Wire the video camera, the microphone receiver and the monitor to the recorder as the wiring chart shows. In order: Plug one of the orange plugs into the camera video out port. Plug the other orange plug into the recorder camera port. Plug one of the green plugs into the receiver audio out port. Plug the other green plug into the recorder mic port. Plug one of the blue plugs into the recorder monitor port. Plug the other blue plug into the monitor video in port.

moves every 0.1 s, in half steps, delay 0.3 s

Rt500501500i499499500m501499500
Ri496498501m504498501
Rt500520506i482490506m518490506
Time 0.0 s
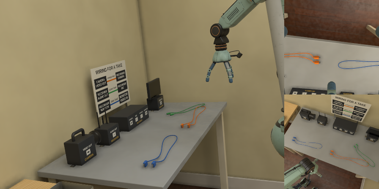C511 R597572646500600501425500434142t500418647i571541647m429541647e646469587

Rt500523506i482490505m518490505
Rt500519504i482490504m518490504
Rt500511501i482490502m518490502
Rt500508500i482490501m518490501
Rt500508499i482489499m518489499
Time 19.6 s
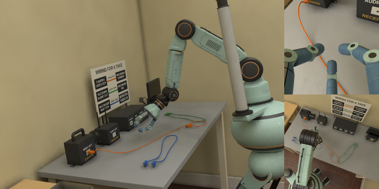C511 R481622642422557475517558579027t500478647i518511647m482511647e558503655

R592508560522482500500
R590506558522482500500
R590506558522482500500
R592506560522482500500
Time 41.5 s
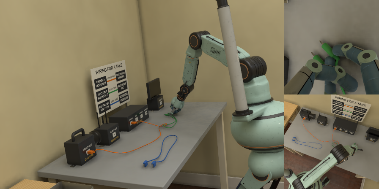C511 R532643767456574550549567445019t500528600i512503645m489503645e580522697

Rt500500501i485498492m514498492
Rm514499493
Rt500500501m513499493
Rt500500498i485498493
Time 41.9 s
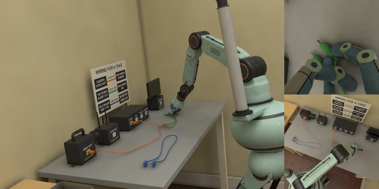C511 R532643767456574550549567445017t500528601i512501644m491500644e580522697

hold
hold
hold
Ri503503499m495503499
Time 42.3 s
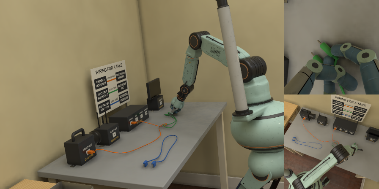C511 R532643767456574550549567445017t500528600i512501644m490500644e580522697

Rt500500501i507504499m493504499
Rt500500502i507504499m493504499
Rt500500502i507504499m493505499
Rt500500502i505505502m494506502
Ri503505503m497504502
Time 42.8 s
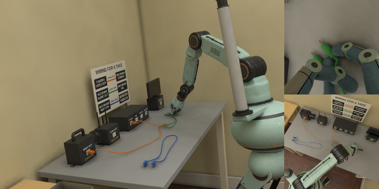C511 R532643767456574550549567445023t500528600i515503643m486503642e580522697

Rt500500498i501506504m499503504
Ri500507503m500503503
Ri500508504m501504504
Ri501509503m499505503
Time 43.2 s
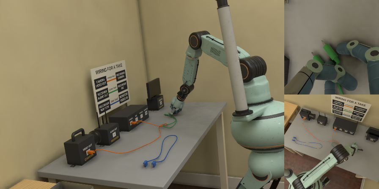C511 R532643767456574551549567445030t500528603i519506644m481507643e580522697

Ri502510503m498506502
Rt500500501i503510502m497507501
R500508500
R502498498
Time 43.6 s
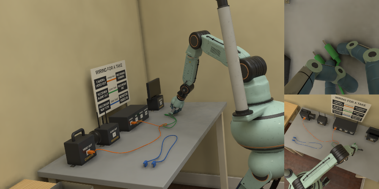C511 R532642767456574551549567445030t500528600i519508646m482508646e581522697

R505484493
R518468478t500500502i501497499m500497499
R529458465t500500501i500491497
R527468467t500500501i498494499m502497500
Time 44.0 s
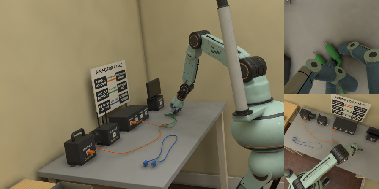C511 R533641767456574551549567445034t500528601i519512647m480512646e581520696

R518484478i498500500
R507494491i498503501m501501501
R502500498m501501500
Rm501501500
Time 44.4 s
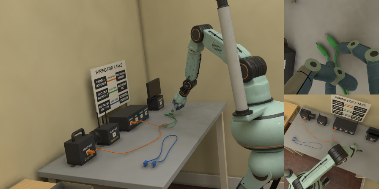C511 R538634761456574551549567445032t500528602i520508646m481509646e584511693

hold
hold
R502500502
B499501500
R504500504 B499503500
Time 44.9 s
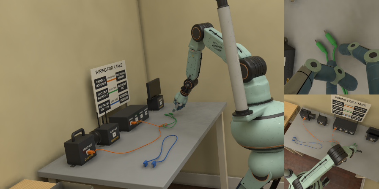C511 R538634760456574550549567445031t500528603i518511646m482510646e584511693

R507500505 B500505500
R507500509 B500506500
R509500513 B499507500
R513500513 B499509500
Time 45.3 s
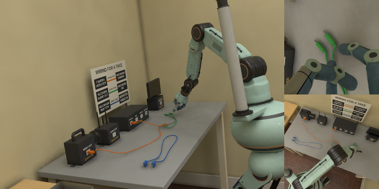C511 R539634760456574550550567445031t500528603i518511646m482510646e584511692

R513500513 B499510500
R513500515 B499511500
R516500519 B499512500
R518500520 B499513500
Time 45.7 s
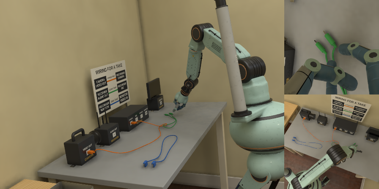C511 R539634760456574550549567445031t500528603i518511646m482510646e583512691

R520500520 B499514500
R522500522 B499515500
R520500522 B499515500
R520500522 B498515500
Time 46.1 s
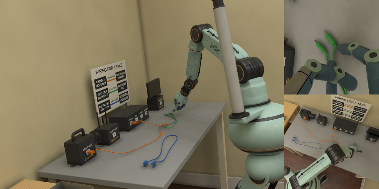C511 R539634760456574550550567445031t500528603i518511646m482510646e582513689

R524500524 B498516500
R524500524 B499517500
R522500524 B499517500
R520500524 B499516500
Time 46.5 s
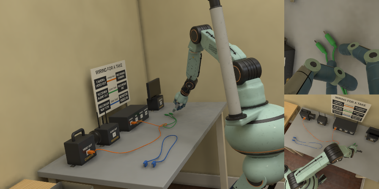C511 R539634760456574550550567445031t500528603i518511646m482510646e580514686

R522498524 B498516500
R522500524 B498515501
R522500522 B499515501
R520500522 B499515500
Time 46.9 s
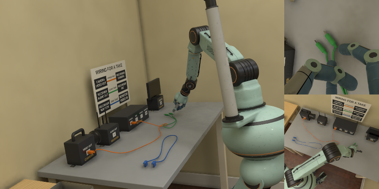C511 R539634760456574550550567445031t500528603i518511646m482510646e579515683

R518502520 B499514499
R516500519 B499513500
R518498518 B499512500
R515500515 B499510500
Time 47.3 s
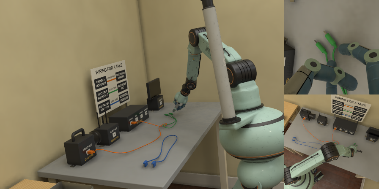C511 R539634760456574550550567445031t500528603i518511646m482510646e577517680

R513500515 B499509500
R511500513 B499508500
R509500509 B499507500
R507500507 B499506500
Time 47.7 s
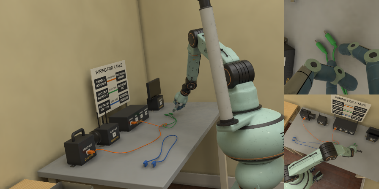C511 R539634760456574550550567445031t500528603i518511646m482510646e576518678

R505500508
B500502500
R502500502
hold
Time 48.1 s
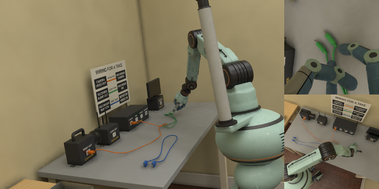C511 R539634760456574550550567445031t500528603i518511646m482510646e575519677

R500500500
hold
hold
hold
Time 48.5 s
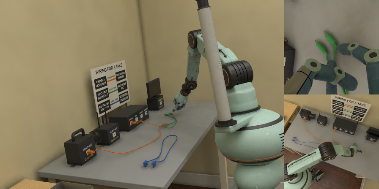C511 R539634760456574550550567445031t500528603i518511646m482510646e575519677

hold
R496502500500508500500
R492504501500518500500
R488506501500522500500
R486506503500524500500
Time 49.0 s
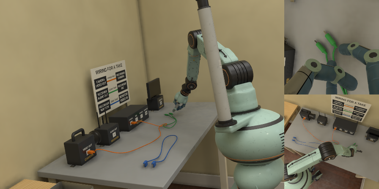C511 R539634760456574551549567444031t500528603i518511646m482510646e575519677

R486510505500526500500
R487512509500524500500
R484518518500516500500
R486522523
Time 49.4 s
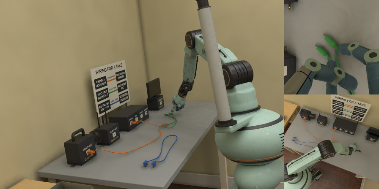C511 R536635761465574557539567436031t500528603i518510646m482510646e570520675

R492526517
R499524506
R500518502
R500512500
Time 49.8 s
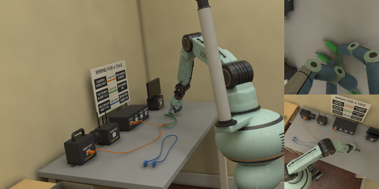C511 R533639765471574560532567433031t500528603i518510646m482510646e567525677

R500512500i501502502m499503502
Ri501505503m499506503
Ri501508504m498509504
Ri502512504m497512504
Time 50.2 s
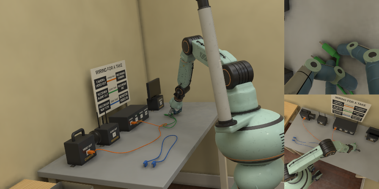C511 R533642765471574560532567433029t500528603i518508645m483507645e566527678

Ri503514503m496515503
Ri504516503m495516503
hold
hold
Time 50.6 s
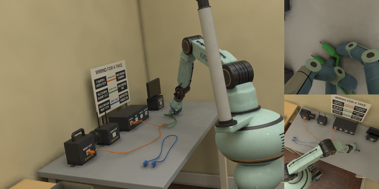C511 R533642765471574561532568434029t500528603i517509647m483509647e566527678

R504516496
R505514491
hold
hold
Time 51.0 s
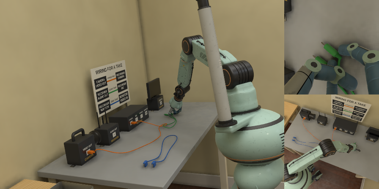C511 R533641766470573561532568434030t500528603i517511647m483511647e566527678

hold
hold
R503518494
R505520493
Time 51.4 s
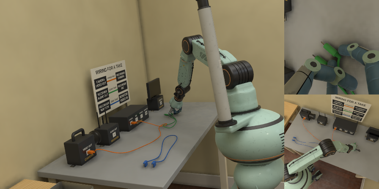C511 R533641765470573561532568434031t500528603i517511647m483512647e567526677

hold
R503520494
R503520494
hold
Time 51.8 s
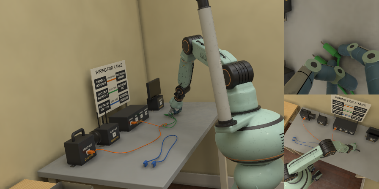C511 R533641765470573561532568434030t500528603i517511647m482511647e567526678

Ri492494500m508495500
Ri487492494m513492495
hold
Ri495499498m505499498
Ri498501500m500502501
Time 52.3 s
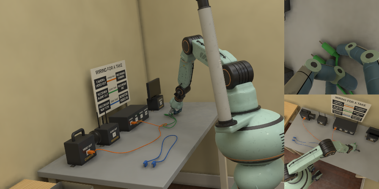C511 R534643764471574561532567433020t500528603i511504646m487504646e567527678

Rm499501501
Rt500500498i497500500m499500501
Rt500499497i498500500m499499501
Ri499500500m498498501
